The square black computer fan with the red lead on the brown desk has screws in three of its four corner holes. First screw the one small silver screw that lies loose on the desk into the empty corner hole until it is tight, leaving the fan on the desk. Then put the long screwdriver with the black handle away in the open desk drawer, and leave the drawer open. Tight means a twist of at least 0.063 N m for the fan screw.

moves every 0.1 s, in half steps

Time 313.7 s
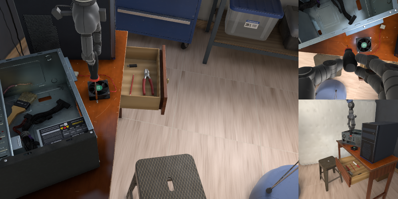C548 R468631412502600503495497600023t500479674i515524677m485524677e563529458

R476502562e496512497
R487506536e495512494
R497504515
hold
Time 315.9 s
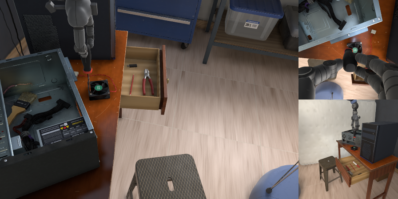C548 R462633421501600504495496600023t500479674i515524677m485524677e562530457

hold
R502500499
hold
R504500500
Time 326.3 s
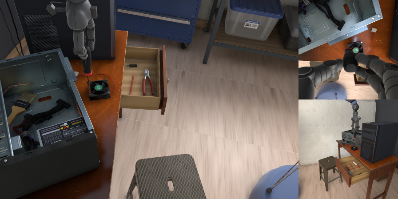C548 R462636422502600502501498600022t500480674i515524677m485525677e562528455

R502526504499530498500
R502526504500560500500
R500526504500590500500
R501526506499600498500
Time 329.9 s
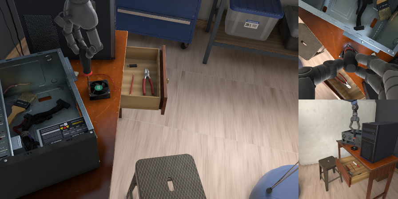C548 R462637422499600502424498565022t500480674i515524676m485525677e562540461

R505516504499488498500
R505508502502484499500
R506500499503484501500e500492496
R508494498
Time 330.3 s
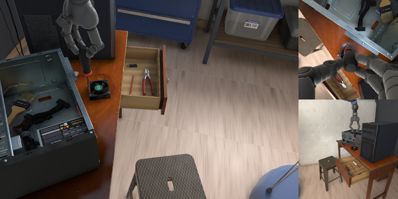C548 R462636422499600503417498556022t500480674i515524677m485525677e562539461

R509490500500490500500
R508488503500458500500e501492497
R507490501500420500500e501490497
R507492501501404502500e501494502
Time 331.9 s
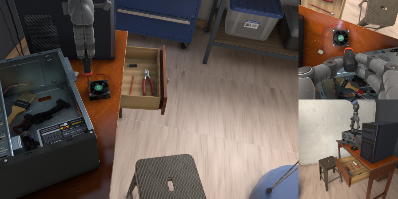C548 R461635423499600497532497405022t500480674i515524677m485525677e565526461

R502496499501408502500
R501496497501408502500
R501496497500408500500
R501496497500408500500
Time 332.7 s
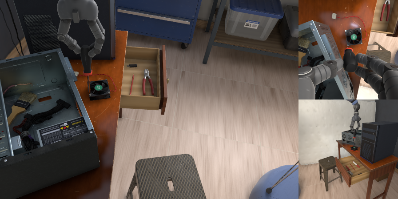C548 R461636423503600498599497514022t500480674i515524677m485525677e563525454

R504496495500406500500
R506494495501406502500
R504494495501406502500
R505496497500404500500
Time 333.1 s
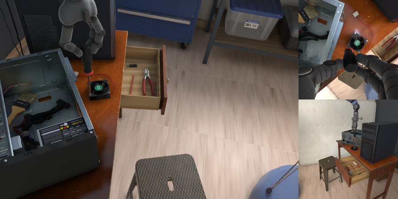C548 R461635422503600501566497575022t500480674i515524677m485525677e563524453

R505496497500402500500
R506496499500402500500
R506494499498406501500
R506496499498438501500
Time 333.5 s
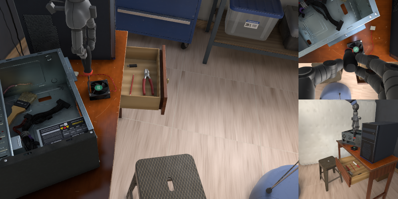C548 R461636422502600503508497600022t500480674i515524677m485525677e563524453

R504496500500476500500
hold
hold
R504496498
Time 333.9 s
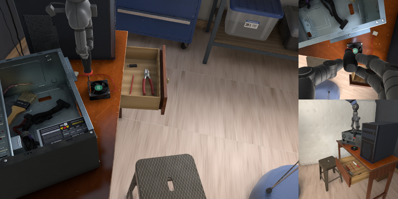C548 R462636422502600503489498599022t500480674i515524677m485525677e563524453

hold
hold
R500498500
R500500500e490520489
R502502499e490526494
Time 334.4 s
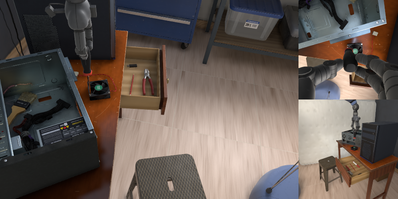C548 R461636422502600503489498599022t500480674i515524677m485525677e563525453

R503504501e492526497
R504510503e493528499
R505516504498506501500e492528502
R505522504498518501500e488532499
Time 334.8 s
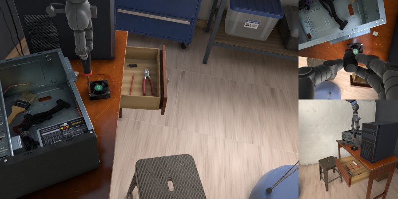C548 R461637422501600502492498600022t500480674i515524677m485525677e562528455

R503528505499542498500e488534495
R502528504499574498500e488536495
R500526504499596498500
R501526506499602498500
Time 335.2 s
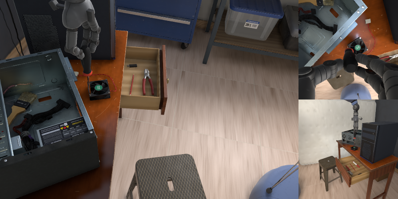C548 R461637422502600501538498593022t500480674i515524676m485525677e561532455

R503526505500602500500e495530507
R504526507500598500500e498524510
R504526507500592500500e497530511
R504526507500592500500e499534516
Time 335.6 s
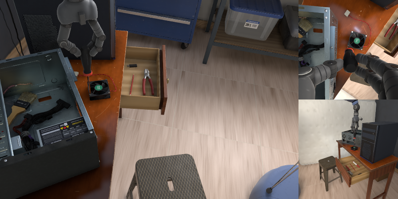C548 R460637422502600500593498537022t500480674i515524676m485525677e561535456

R504526507498598501500e503530523
R506526508498598501500
R506526508500596500500
R505526506502598499500
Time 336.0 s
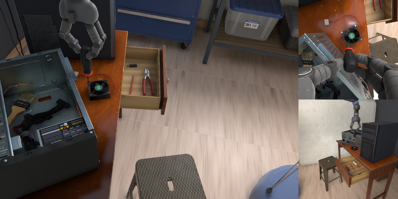C548 R461637423502600497594498467022t500480674i515524676m485525677e561538459

R505526504503596501500
R507526505501596502500
R508526507501596502500e504524521
R508526507502596499500e501520511
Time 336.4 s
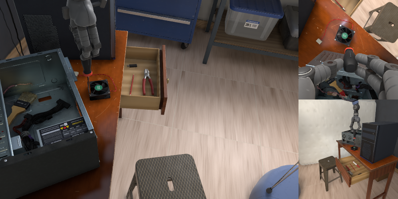C548 R461637423500600497550498413022t500480674i515524676m485525677e562542463

R508526503502596499500e500520509
R508526503502596499500e499520507
R507526505502594499500e501514506
R507526505502596499500e499510503
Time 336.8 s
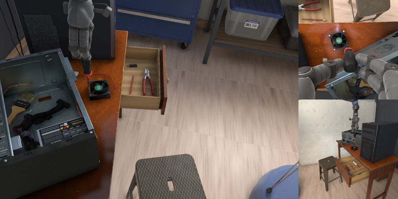C548 R462637423498600498482498402022t500480674i515524676m485525677e563543465

R508526503502596499500e498510501
R507526501504596498500e499512498
R507526501504596498500e494514492
R507526501501596497500e494510492
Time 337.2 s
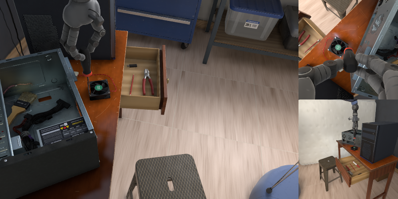C548 R462637423498600500428498431022t500480674i515524676m485525677e563543465

R506526504501594497500e496508493
R506526504502596499500e493508490
R505526502502596499500e492510488
R504526500501596497500e493508486
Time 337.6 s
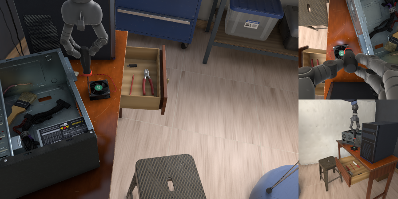C548 R462637422498600501400498503022t500480674i515524676m485525677e563542464

R504526500501596497500e492508484
R503526501501594497500e493510486
R504526503501564497500e491514487
Re493512490
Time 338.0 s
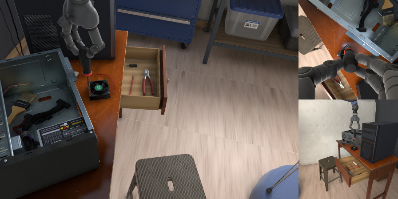C548 R462637422499600502415499553022t500480674i515524676m485525677e562541462

hold
R506526504499502498500
hold
hold
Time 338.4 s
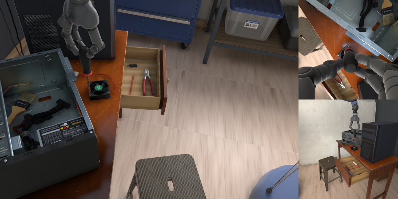C548 R462637422499600501416499554022t500480674i515524676m485525677e562541462

R505522504502496499500
R505518504502490499500
R505510502500486500500
R504502500502484499500
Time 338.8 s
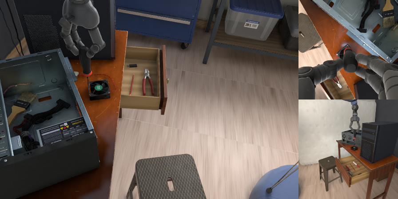C548 R462637422499600502412498548022t500480674i515525677m485525677e562540462

R506494499502490499500e497494490
R508490498501494502500
R509488500501466502500e504490503
R508488503500428500500e502490499
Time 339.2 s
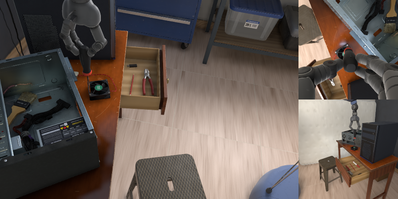C548 R462636422498600503404497528022t500480674i515524677m485525677e563538463

R507492501500408500500e502490499
R504496503500404500500e502496499
R504496503500404500500
R504498503500402500500e500494496
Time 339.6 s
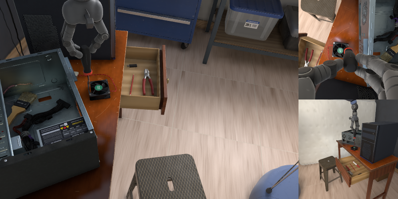C548 R462636423497600501406498466022t500480674i515524677m485525677e565536465

R501496502498402501500
R501494502498404501500e496492488
R502496504501404502500
R501496502501404502500e495488482
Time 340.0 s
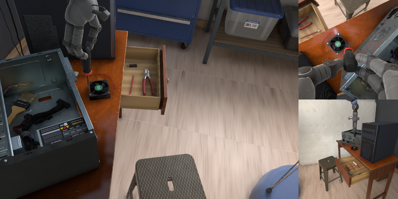C548 R462636423497600498461497408022t500480674i515524677m485525677e566533465

R501498502500402500500
R500496500500402500500
R502496499501404502500e492486475
R500496500501404502500
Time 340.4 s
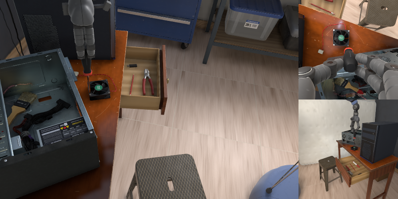C548 R461636423499600497533497406022t500480674i515524677m485525677e565529462

R499494498498406501500
R501496497498408501500
R501496497501408502500
R502496499501408502500
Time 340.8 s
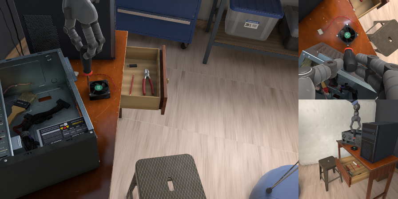C548 R461636423502600497586497449022t500480674i515524677m485525677e564525458

R503494496501406502500
R503496496501406502500
R503496496500408500500
R503496496500408500500
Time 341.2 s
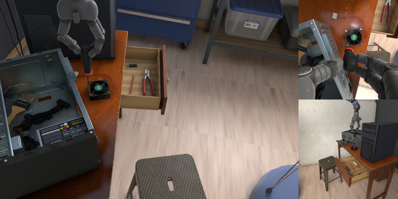C548 R461636423503600498599497516022t500480674i515524677m485525677e563525454

R503496496500408500500
R504496495500404500500
R504496495501404502500
R505496497501404502500
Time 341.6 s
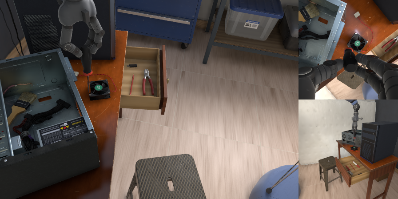C548 R461636422503600501564497577022t500480674i515524677m485525677e562524452

R506496499500404500500
R505496497500402500500
R507496496498406501500
R506494499498436501500
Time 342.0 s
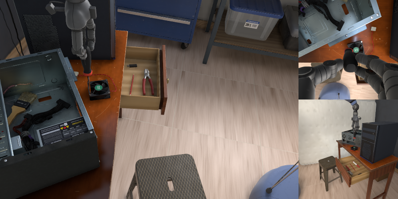C548 R461636421502600502506497600022t500480674i515524677m485525677e563524453

R504494500500474500500
hold
R504496498500500500500
hold
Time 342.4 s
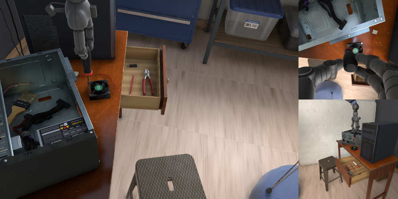C548 R461636421502600503494498600022t500480674i515524677m485525677e563524453

R503498501e490522494
R501500502e490526494
R501504502e489526492
R503504501e490526494
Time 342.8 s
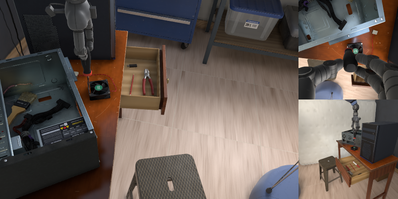C548 R461637422502600503494498600022t500480674i515524677m485525677e562527454

R505506502
R506514504
R505520504500510500500
R502526504500526500500
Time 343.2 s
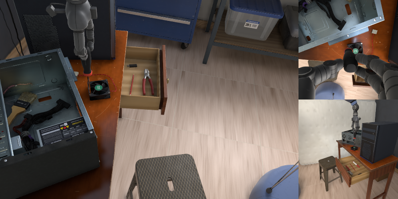C548 R461637422501600502499498600022t500480674i515525677m485525677e562528455

R502528504500556500500
R503528505499586498500
R501528506499600498500
R501528506499604498500
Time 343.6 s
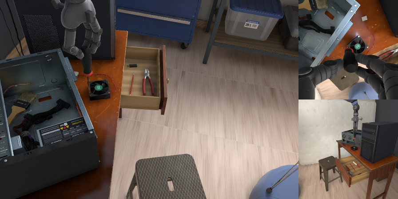C548 R461637422503600501558498581022t500480674i515524676m485525677e561533455

R503526505500600500500e497526508
R504526507500592500500e501518511
R505526506500590500500
R504526507500594500500
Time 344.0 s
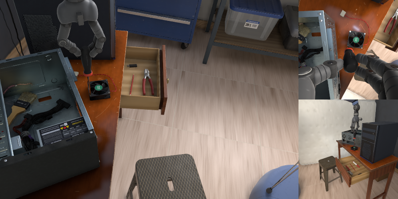C548 R461637423503600499597497525022t500480674i515524676m485525677e561535456

R504526507500598500500
R505526506500598500500
R505526506501598502500e503530523
R506526508501596502500e506524524
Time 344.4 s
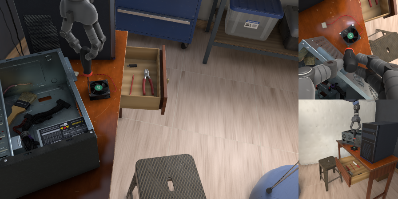C548 R461637423502600498589498455022t500480674i515524676m485525677e561539459

R508526507501596502500e501526520
R507526505503596501500e502528517
R507526505503596501500e501526515
R507526505502596499500e503526514
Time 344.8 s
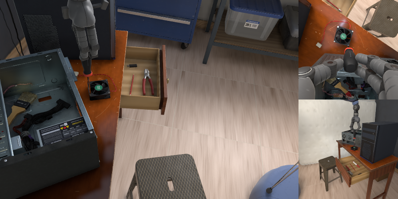C548 R461637423500600497539498408022t500480674i515524676m485525677e562542463

R507526505502596499500e500524509
R506526504502596499500e502518508
R508526503502594499500e501514506
R508526503504596498500e502512504
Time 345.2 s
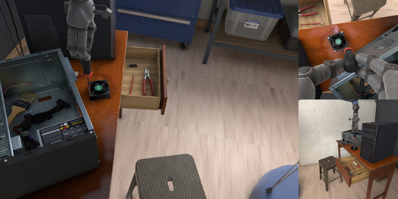C548 R462637423498600497470497405022t500480674i515524676m485525677e563543465

R506526504504598498500e495512496
R506526504504596498500e495512494
R507526501502596499500e495508496
R507526501502596499500e494508492
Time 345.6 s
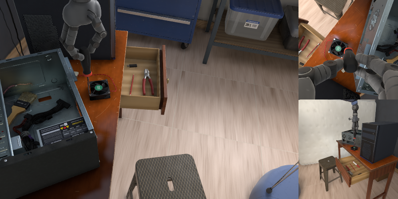C548 R462637423497600499415497447022t500480674i515524676m485525677e563543465

R505526502501596497500e495506489
R505526502501596497500e490508485
R505526502503596496500e493510486
R505526502501596497500e490510485
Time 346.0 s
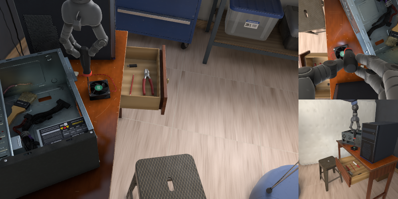C548 R462637423498600501401498515022t500480674i515524676m485525677e563542464

R504526500501594497500e493508486
R504526500501584497500e493508486
R505526502501550497500
hold
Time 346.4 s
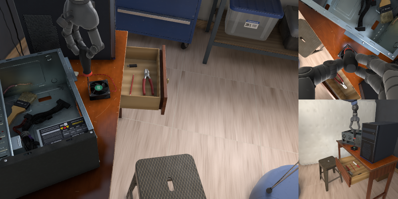C548 R462637422499600501419498559022t500480674i515524676m485525677e562541462

hold
R505522504501494497500
R504518503502488499500
R504510500502486499500
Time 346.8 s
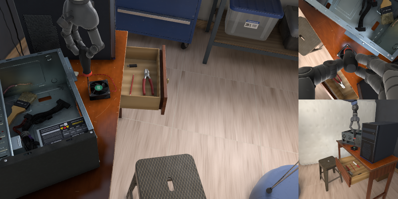C548 R462637422499600502416498554022t500480674i515524676m485525677e562541462

R506502499503486501500
R508496498501490502500e499494498
R509490500500490500500e500490496
R509490500500458500500e501490497
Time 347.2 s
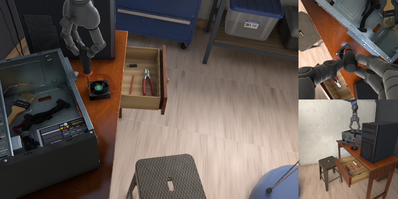C548 R462637422499600503410498544022t500480674i515525677m485525677e563539463

R507490501501422502500e504488503
R506494504501404502500
R504494503500400500500
R503496501500402500500
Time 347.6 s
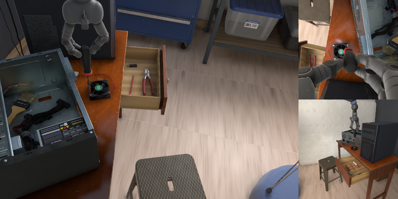C548 R462636423497600501403497474022t500480674i515524677m485525677e565536465

R503498501500404500500e499492494
R504496503500406500500
R501494502500406500500
R501496502498406501500e494492485
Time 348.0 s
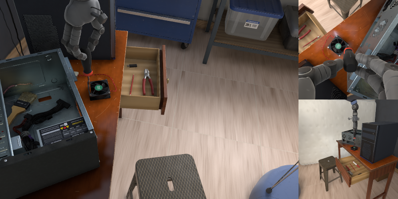C548 R462636423497600499444497417022t500480674i515524677m485525677e565534465

R500496500498406501500
R501496502501404502500
R501496502501406502500e493488477
R500496500501406502500
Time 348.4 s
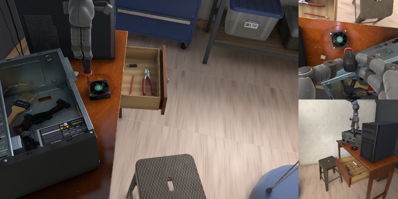C548 R462637424499600497503497400022t500480674i515524677m485525677e565530463

R501494497500404500500
R502496499500404500500e489486465
R500496500501408502500
R501494497501408502500
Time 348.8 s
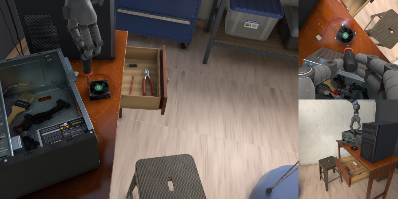C548 R461636423501600497568497427022t500480674i515524677m485525677e565526459

R501496497500410500500
R500496496500408500500
R504498498500410500500
R504496498498408501500
